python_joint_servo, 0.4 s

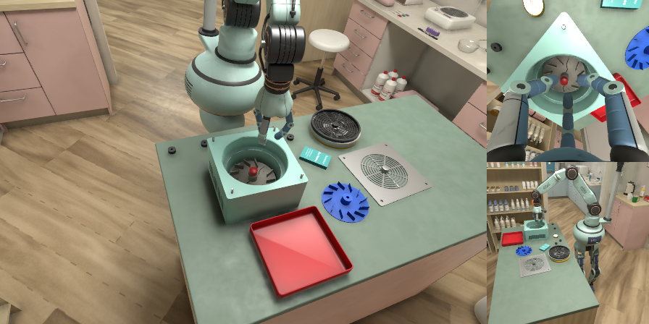R joints 103 32 96 6 53 -31, -112 -512 1038, 1 0 -100, 25 -97 0, 35, tips 0 -26 147, 22 13 147, -22 13 147. Torso joints 318. Base. Camera -414 -1019 1560, 29 61 -74, 93 -35 7
arm.servo_j([1.792, 0.556, 1.680, 0.100, 0.929, -0.534])
arm.gripper.move(0.035)
arm.move_thumb(0.000, -0.026, 0.147)
arm.move_index(0.022, 0.013, 0.147)
arm.move_middle(-0.022, 0.013, 0.147)
torso.move(0.318)
base.move(0.000, 0.000, 0.000)

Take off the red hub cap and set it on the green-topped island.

arm.servo_j([1.869, 0.707, 1.595, 0.095, 0.863, -0.613])
base.move(0.000, 0.000, 0.001)
